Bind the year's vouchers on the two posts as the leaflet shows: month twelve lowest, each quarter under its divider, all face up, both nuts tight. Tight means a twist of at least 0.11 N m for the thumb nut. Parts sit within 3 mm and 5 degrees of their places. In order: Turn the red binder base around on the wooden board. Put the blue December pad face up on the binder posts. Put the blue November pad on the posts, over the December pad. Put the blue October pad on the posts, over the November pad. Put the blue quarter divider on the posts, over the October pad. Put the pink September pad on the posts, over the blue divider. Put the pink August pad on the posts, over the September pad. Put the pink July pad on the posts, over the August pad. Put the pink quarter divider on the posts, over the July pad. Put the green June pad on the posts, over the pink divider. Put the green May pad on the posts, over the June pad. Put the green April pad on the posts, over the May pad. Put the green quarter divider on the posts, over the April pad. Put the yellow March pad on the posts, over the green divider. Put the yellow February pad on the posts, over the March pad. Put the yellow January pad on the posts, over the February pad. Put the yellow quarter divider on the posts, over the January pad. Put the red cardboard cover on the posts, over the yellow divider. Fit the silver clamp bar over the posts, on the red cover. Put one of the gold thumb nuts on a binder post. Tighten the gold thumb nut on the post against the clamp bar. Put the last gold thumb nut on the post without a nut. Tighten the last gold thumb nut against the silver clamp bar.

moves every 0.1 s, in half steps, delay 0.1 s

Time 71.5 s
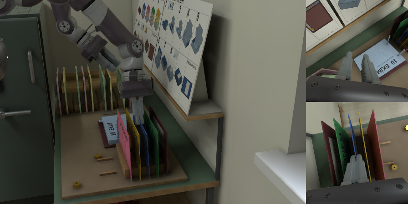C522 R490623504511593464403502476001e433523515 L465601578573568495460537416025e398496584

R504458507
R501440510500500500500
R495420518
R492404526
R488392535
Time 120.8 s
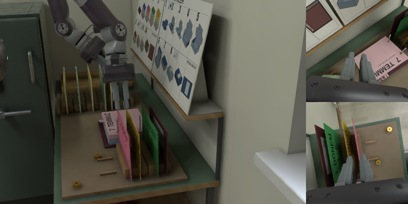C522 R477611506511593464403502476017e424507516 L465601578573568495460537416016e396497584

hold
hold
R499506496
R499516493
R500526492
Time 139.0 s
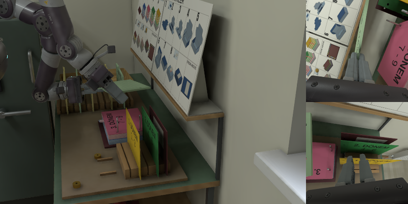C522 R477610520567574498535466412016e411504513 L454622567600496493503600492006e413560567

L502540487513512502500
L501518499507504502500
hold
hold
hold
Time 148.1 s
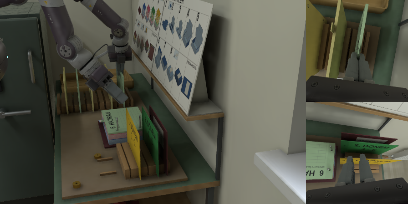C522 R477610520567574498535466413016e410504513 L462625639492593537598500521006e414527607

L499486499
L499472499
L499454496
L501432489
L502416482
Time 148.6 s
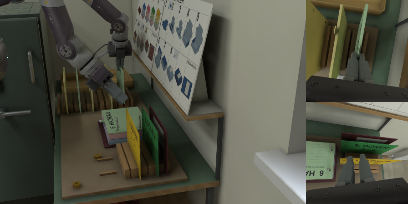C522 R477610520567574498535466413016e410504513 L462616638492593537598500521006e412521606

L506402471
L506392462
L504390459504502502500
L501394459508508503500
L495408459518518505500
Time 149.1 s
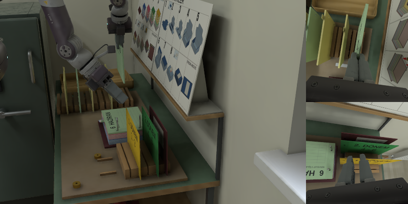C522 R477610520567574498535466413016e410504513 L464585628493591542599500517006e406505599

L486422461528528507500
L479438462538538509500
L474452462545544511500
L469466463549548512500
L471476464549550512500
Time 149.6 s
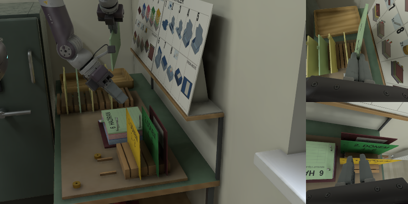C522 R477610520567574498535466412016e411504513 L458573619507570571598508483006e397495584

L472488463549548512500
L474496462548548511500
L477504459548548511500
L477512459549548512500
L481520458549548512500
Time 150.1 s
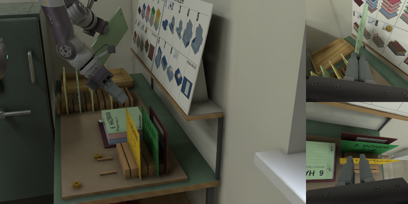C522 R477610520567574498535466412016e411504513 L452573608539535585579534449006e392496572

L485526454548548511500
L488534451548548511500
L493540450548548511500
L497548446548548511500
L500554443548548511500
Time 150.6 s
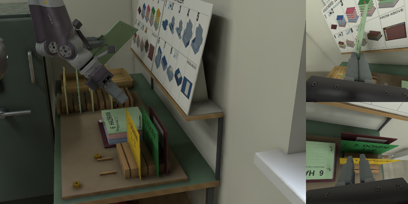C522 R477610520567574498535466412016e411504513 L450583593574505567547567443006e396513560

L502562442549548512500
L506570441549548512500
Re499500499 L509578438548548511500e538608495
Re507498502 L510586437548548511500e524562500
L513598437549550510500e534608526
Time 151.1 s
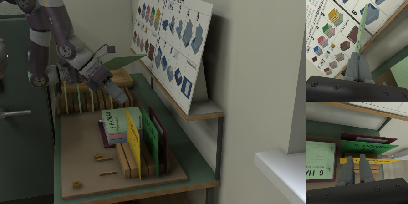C522 R477610520567574498535466412016e411504513 L453605574598493520513594469006e404539557

L513604440548548508500
L510600448543542509500
L508586455535536509500
L506564471525526507500
L505538485517514504500
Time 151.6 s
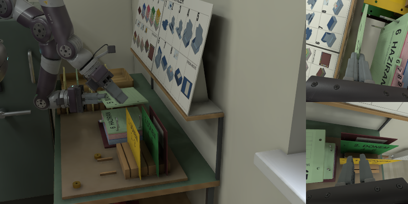C522 R477610520567574498535466412016e411504513 L455629561599499485501600498006e409562565

L502516496
hold
hold
hold
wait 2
L500498503
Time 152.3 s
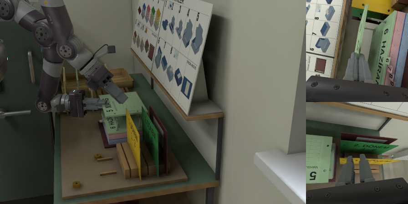C522 R477610520567574498535466412016e411504513 L456630561599499484501600500006e409564566

hold
hold
hold
L501498499
L506500497500502500500
L506502497
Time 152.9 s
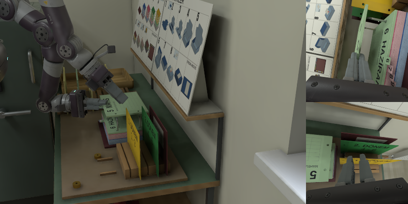C522 R477610520567574498535466412016e411504513 L457631560599500484500600500006e410564566

L504504499
L501508499
L497510500
L496508501
L499506501
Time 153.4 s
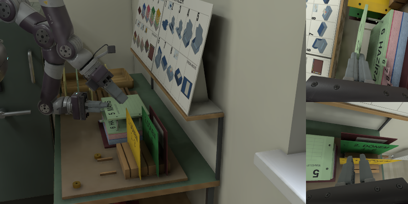C522 R477610520567574498535466412016e411504513 L457633560599500484500600500006e409566566

hold
hold
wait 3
L496498498
hold
hold
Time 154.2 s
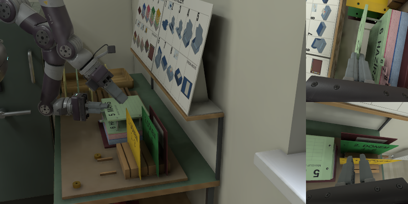C522 R477610520567574498535466412016e411504513 L457634560599500484500600500006e409567566

hold
L499502501
L499506501
L499510501504500502500
L499512501508500506500
L499514501510500508500
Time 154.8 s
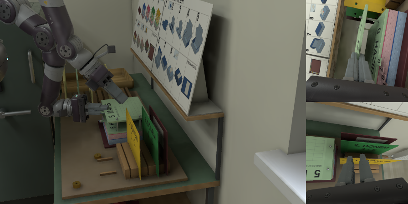C522 R477610520567574498535466412016e411504513 L457636560599502484499600502006e409568566

L499512501508500506500
L497510500507500505500
L497506500504500504500
L499502501503500503500
hold
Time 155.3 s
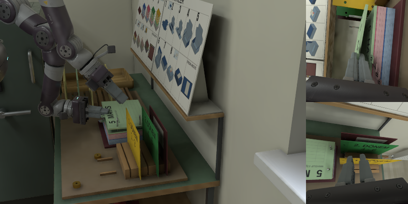C522 R477610520567574498535466412016e411504513 L457639560598508484493599509006e409567566

hold
hold
L497498500500500500514
L497498500500500500510
hold
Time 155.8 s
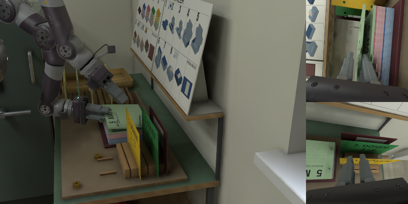C522 R477610520567574498535466412016e411504513 L457639560598509484492599509016e409567566

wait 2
L497498503
L494498508
L486498515
L477498526
L471496537
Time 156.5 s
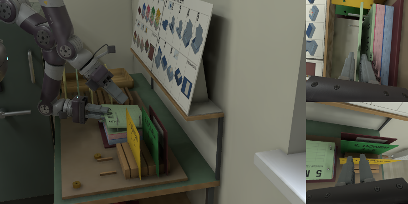C522 R477610520567574498535466412016e411504513 L456640562598509484492599509016e410567569

L470496541
L471496537
L476492527499498499500
L481484520497496497500
L490474519490488495500
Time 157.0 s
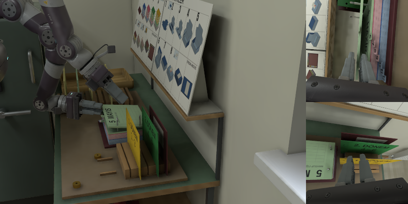C522 R477610520567574498535466413016e411504513 L449638571598509485492599508016e411568577

L502462526481478493500
L511452536467464490500
L517450549455452486500
L514448555451444485500
L504446555448440485500
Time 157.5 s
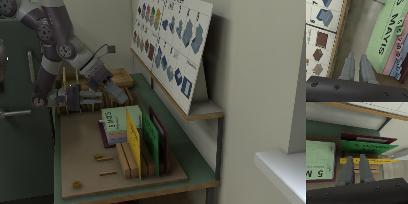C522 R477610520567574498535466412016e411504513 L451627581599501513502598479016e409560567

L492450553447440483500
L482454551447438483500
L473456548446438484500
L466460546446438484500
L462464545446438484500
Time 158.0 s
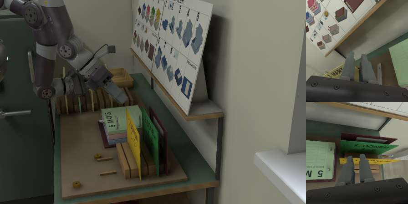C522 R477610520567574498535466412016e411504513 L447615595578508562536575445016e405540557

L458468543446440484500
Re499500499 L455472543446440484500e495410521
L454478542447440486500
L453484540447438486500
L453488540446438484500
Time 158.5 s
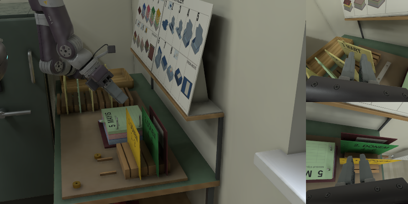C522 R477610520567574498535466412016e410504513 L436608607540537584575539447016e402516564

L453494540446440484500
L454500539446440484500
L456506537446440484500
L457510536446442484500
L462514532448446487500
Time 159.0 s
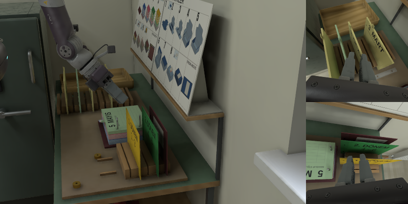C522 R477610520567574498535466412016e410504513 L423608619502577563599506490016e397499585

L466516528454450488500
Re508496503 L475512523464460490500e489488539
L484508515478474493500e491492541
L490504507486488496500
hold
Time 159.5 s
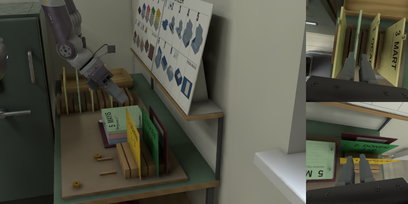C522 R477610520567574498535466413016e411504514 L417612624492592538598500521016e393495599

L497498500500498500500
hold
hold
L497508503
L497518506
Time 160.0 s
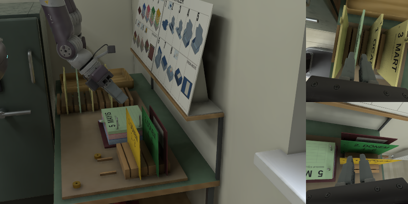C522 R477610520567574498535466413016e411504514 L417612624492593537598500522016e394496599

L497526511
L496534514
L495538515
L494536514
L494526511500500500500
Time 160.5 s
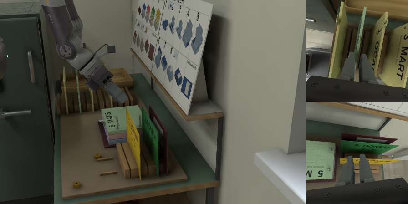C522 R477610520567574498535466413016e411504514 L416621628492593537598500522016e398503602

L495518507
L498508504
L497502500
hold
hold
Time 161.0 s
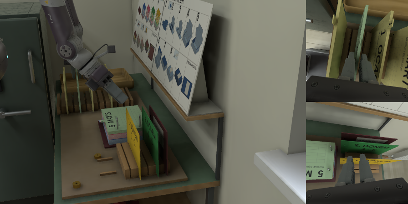C522 R477610520567574498535466413016e411504514 L416625629491593537598500522016e399506604

L499498501500500500485
hold
hold
hold
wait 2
L499494499
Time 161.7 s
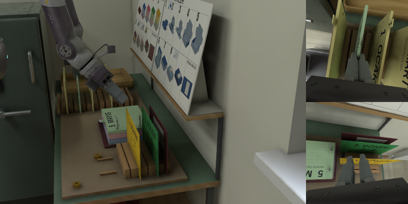C522 R477610520567574498535466413016e411504514 L416625630491593537598500522006e399506604

L499486499
L499472499
L499456496
L501434489
L504416480
